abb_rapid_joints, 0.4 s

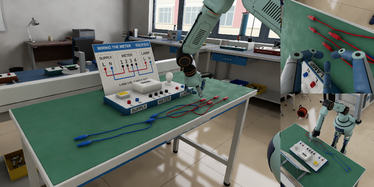R joints 10 40 101 -51 46 -45, 445 -232 53, -13 -56 -82, 19 80 -57, 22, tips 0 -19 133, 17 10 132, -17 10 132. Torso joints 272. Base. Camera 27 742 423, 61 -71 -35, -76 -65 2
MoveAbsJ [10.2,40.4,101.1,-50.8,45.6,-45.2], vmax, fine, tool0;
g_MoveTo 22.3;
Set_thumb [0.0,-19.1,132.7];
Set_index [16.6,9.6,132.4];
Set_middle [-16.5,9.6,132.3];
Set_torso [272.0];
Set_base [0.0,0.0,0.0];

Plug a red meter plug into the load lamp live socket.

MoveAbsJ [12.1,43.3,100.8,-53.6,43.1,-43.2], vmax, fine, tool0;
g_MoveTo 22.5;
Set_index [16.4,9.4,132.6];
Set_middle [-16.4,9.4,132.6];
